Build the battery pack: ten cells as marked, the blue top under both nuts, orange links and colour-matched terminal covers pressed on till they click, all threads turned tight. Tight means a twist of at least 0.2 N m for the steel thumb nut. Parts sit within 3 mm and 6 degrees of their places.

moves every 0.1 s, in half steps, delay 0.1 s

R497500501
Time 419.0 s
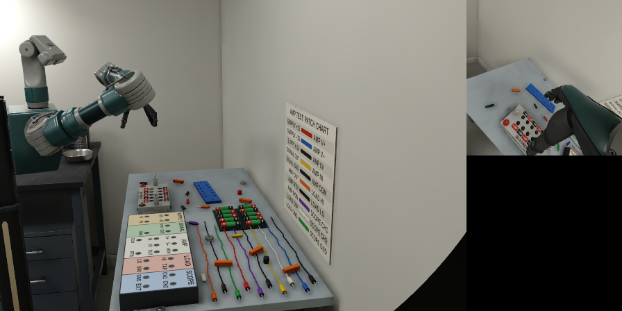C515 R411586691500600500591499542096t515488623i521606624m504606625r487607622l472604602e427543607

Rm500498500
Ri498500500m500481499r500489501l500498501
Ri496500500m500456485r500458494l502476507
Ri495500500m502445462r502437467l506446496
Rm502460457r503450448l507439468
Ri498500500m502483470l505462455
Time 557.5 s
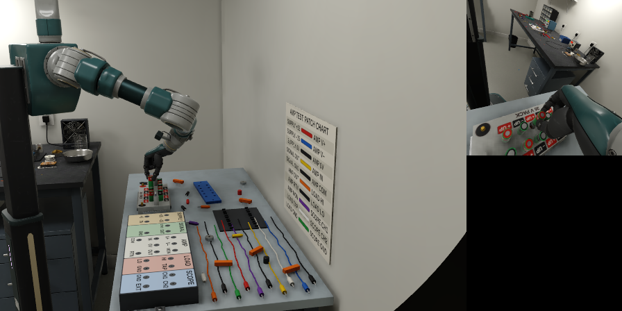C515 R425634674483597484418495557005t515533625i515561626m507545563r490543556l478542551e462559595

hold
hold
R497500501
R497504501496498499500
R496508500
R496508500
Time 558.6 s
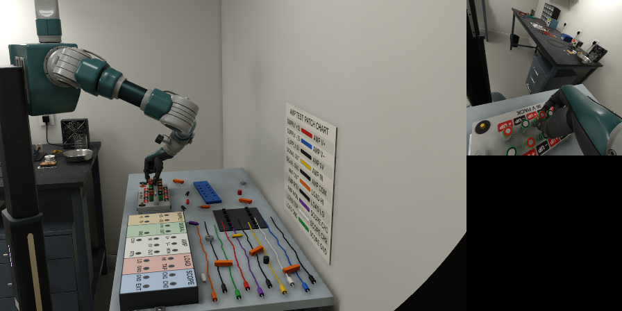C515 R425638674484597482417497556005t515533625i515561626m507545563r489543556l478542551e461561597

R497512501
R497510501
R497510501
R498510499
R496510499
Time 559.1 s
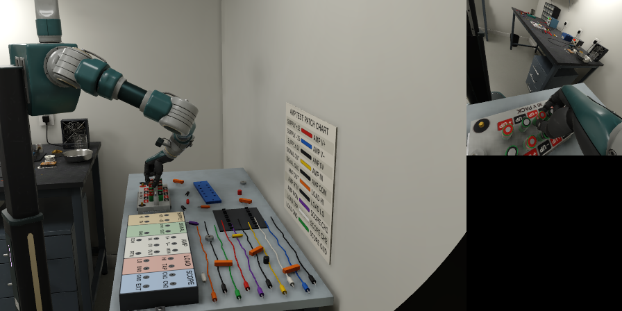C515 R425641674484597482417497556005t515533625i515561626m507545563r489543556l478542551e461563598

R496508500
R497506501
R497504501
hold
hold
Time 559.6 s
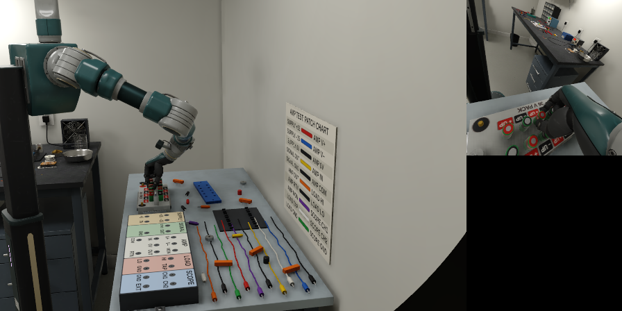C515 R425643674484597482417497556005t515533625i515561626m507545563r489543556l478542551e460564598

R498500499t501515495
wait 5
Rt500508498i501492498
Rt501500500i500499500
R497498501t500499500i500501500
R497498501500498500500t500498500i500501500
Rt500498500i500502500
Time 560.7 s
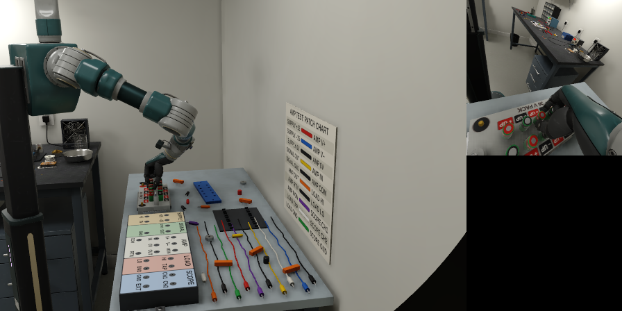C515 R425642674484597482417497556008t515531625i515562626m507545563r489543556l478542551e460564598

R496498500t500498500i500502500
R496486500t500497500i500503500
R500474500498502499500m500500502r500499502l500500502
R511462504i500501499m500497504r500498506l501498505
R520458510t500500499m500500505r500499504l500499503
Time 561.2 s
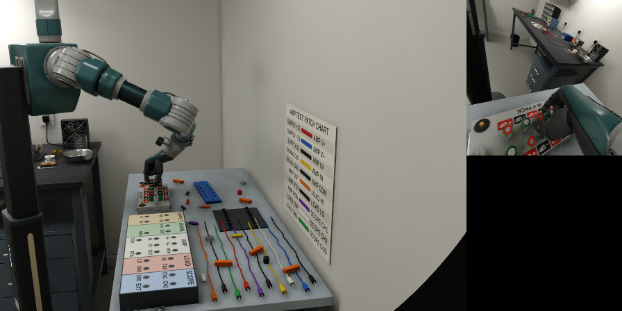C515 R425639674484597482417497556013t515528625i515566626m507545564r490542557l478542552e461562598

R524470516m500500504r501497504l501498505
R525488514m500500503r501498503
R514498508m500500506r500499503
Rr500500502l500500502
Rm499500504r500500502
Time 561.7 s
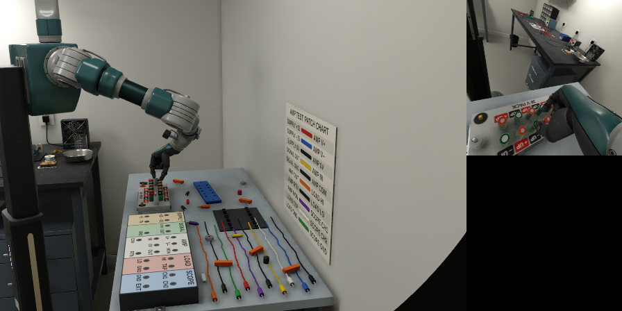C515 R431634677484597482417497556012t515528624i515566625m507543571r490539563l479539558e462560599

hold
R497500501r500501501
Rr500501501
Rt500499501i500502501m500500501
Rt499491502i500512502m500501512
Rt499477502i503525502m499515535
Rt500467499i506532499m498537546
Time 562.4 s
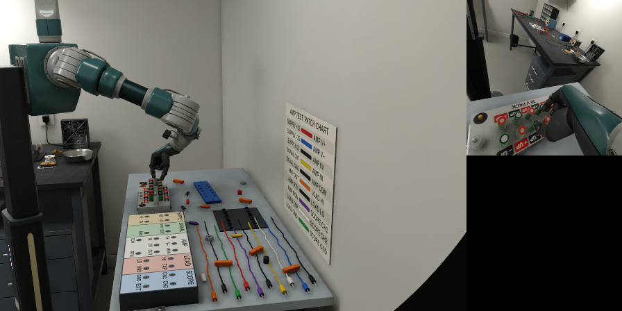C515 R431634677484597482417497556016t515525625i516570626m506543577r490540566l478539559e462560599

Rt501470497i506526497m499557536
Rt501481497i505515497m502547516
Rm502528502
hold
hold
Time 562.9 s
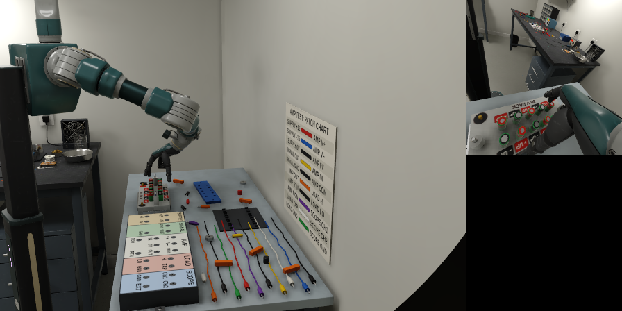C515 R431634677484597482417497556096t515488623i523605624m506603626r490540566l478539559e462560599

R501488503501506498500t500505501i501494501m500494500
R505480504501514498500t500511501i501489501m500488500
R514484508500524496500i500488500m500488500
R520498508500532496500t500506500i500496500m500495500
R523506511500536496500t500503500e502490479
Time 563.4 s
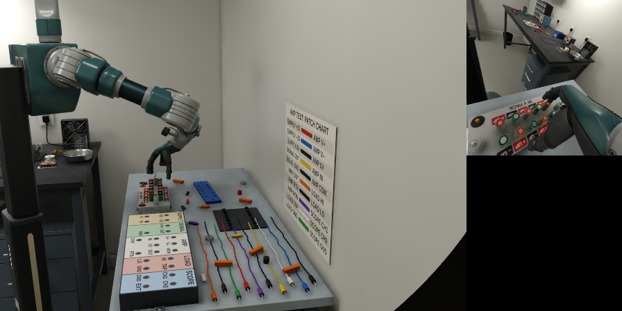C515 R433631678484597483423498564082t515497624i524594625m506595625r490540566l478539559e462558596

R522510511498538495500t500513501i500494501m500494500r500500499l501500499
R523508513498538495500t500503500i500498500m500498500r499500500l501500500
R522510511498538495500t500509500i500497500m500496500
R522510511500538494500t500496499i500501499m500501500r500500501
R522510511500538494500t500496500
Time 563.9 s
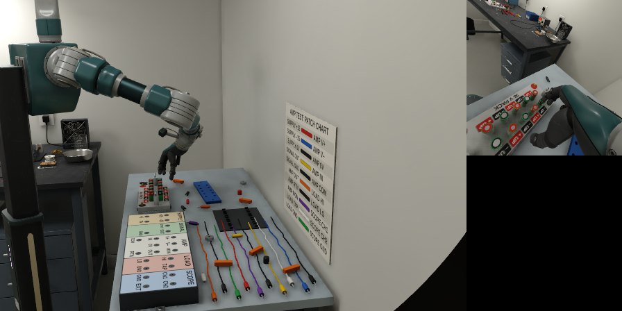C515 R440634681483598487449502586070t515506625i524591626m506591625r490540566l479539559e462557592

R523508511498538495500i500501500
R523508511498538495500
R523510511498538493500e503490497
R522510511498538493500e504492501
R521508513498538495500
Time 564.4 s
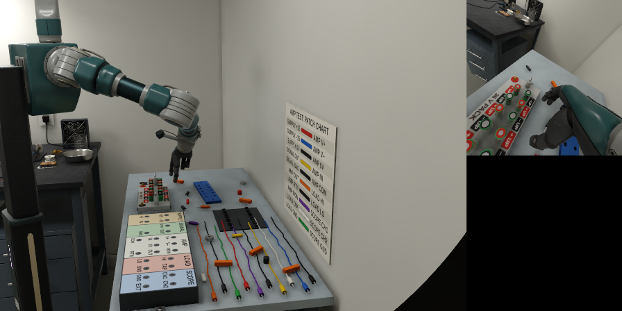C515 R447636683484598492482505598074t515502625i524592626m506591625r490540566l479539559e463555589

R521508513498538495500
R521510513500538496500
R521508513500538494500
R522508511498538493500
R523508511498538495500
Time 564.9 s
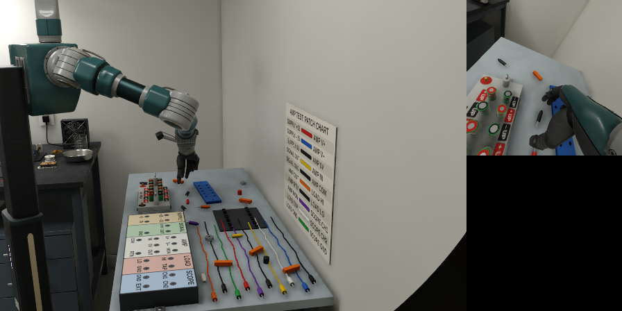C515 R453639687486599496516506599074t515502625i524591626m506591625r490540566l479539559e462557589

R523510511498538495500
R523510513498538493500
R521510513498538493500
R521510513500538496500e490524515
R523508511500538496500e491520518
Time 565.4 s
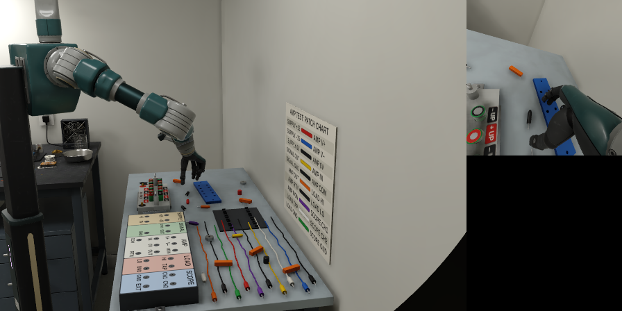C515 R460641690490600499549506587074t515502625i524591626m506591625r490540566l479539559e459565590

R523508511498538493500e489522522
R523510511498538493500
R521510513498536495500
R523510513498536495500
R523508513498538493500
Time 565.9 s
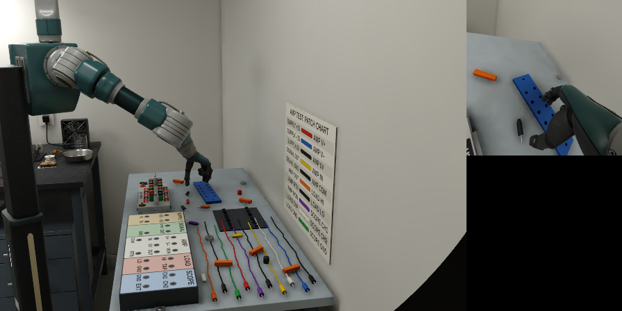C515 R467644693494600500575504566074t515502625i524591626m506591625r490540566l479539559e456571596

R521510513498538493500
R521510513498536495500
R517512511498532495500
R516512508498528495500e490510535
R510516506499520497500
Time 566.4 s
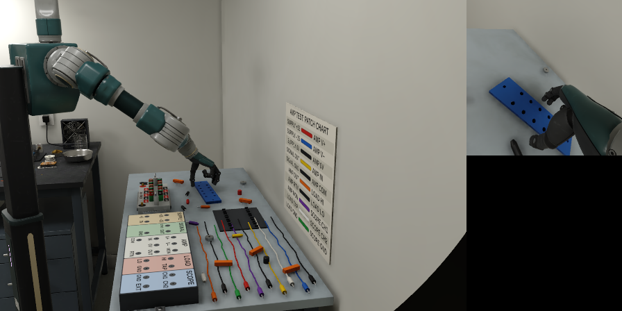C515 R474647696499600500593501538074t515502625i524591626m506591625r490540566l479539559e452577605

R505518504499512497500
hold
R498504499
hold
hold
R498508499
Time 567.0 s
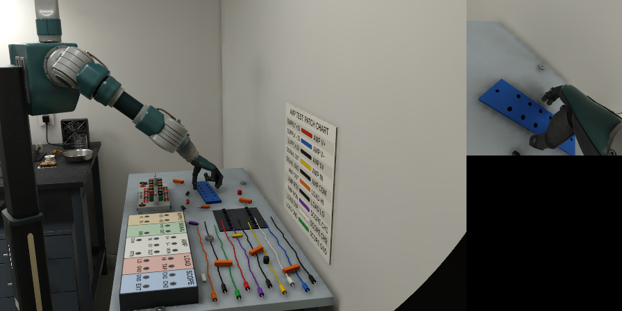C515 R476651696501600499596500528074t515502625i524591626m506591625r490540566l479539559e451578609

R498516499502500501500
R498518499
R497514501
R497508501
hold
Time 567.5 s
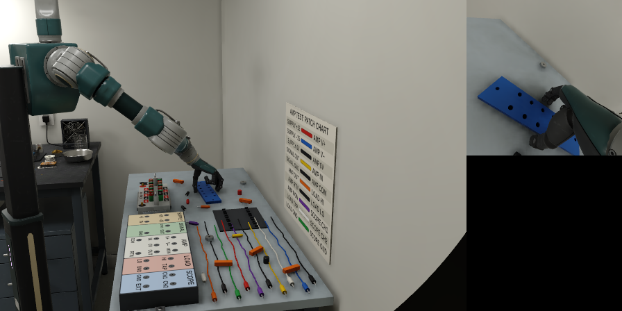C515 R476654696500600500596500528074t515502625i524591626m506591625r490540566l479539559e449580609

R498500499
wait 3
Rt500505500i500496500m500495500
hold
Ri500496500m500495500
Rt500504500i500496500m500495500
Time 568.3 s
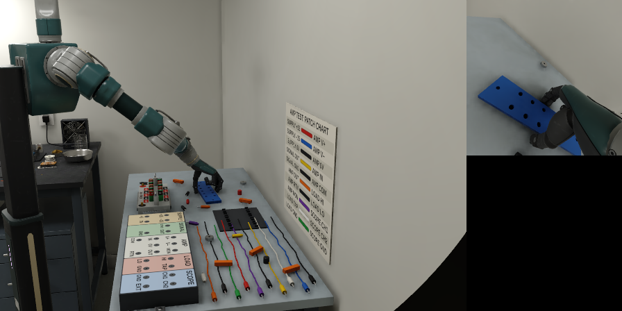C515 R476655696500600500596500528068t515505625i524588626m506587625r490540566l479539559e449580609

Rt500504500i500496500m500495500
Rt500504500i500496500m500495500
Rt500504500i500495500m500495500
Rt500499500i500495500m501500500
Ri500495500m500501500
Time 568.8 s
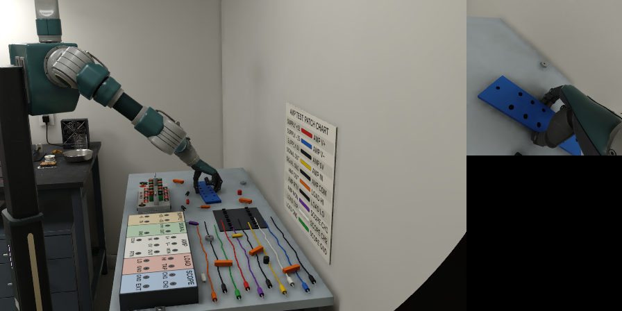C515 R476655696500600500596500528058t515509625i524583626m506582625r490540566l479539559e449580609

Rt500508500i500498500m500496499r500500499
Rt501519498i499495499m500491498r500500497l500500497
Rt501527496i499491498m500488497
R497490501t501524497i499490499r500500497
R497476501t501524496i499487498m499487497r500500497l501500498
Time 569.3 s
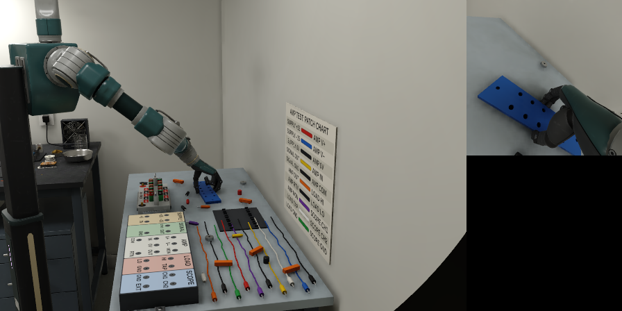C515 R476655696500600500596500528055t516511624i524581625m506581625r490540564l479539557e449580609

R493458497i499487499r500500497l501501498
R480442490500502500500r500500497l501501498e517480483
R461438480i499488499r500500497l500500498e517482479
R438440471500504500500e510490474
R419452461498504499500r500501498l500500498e501500470
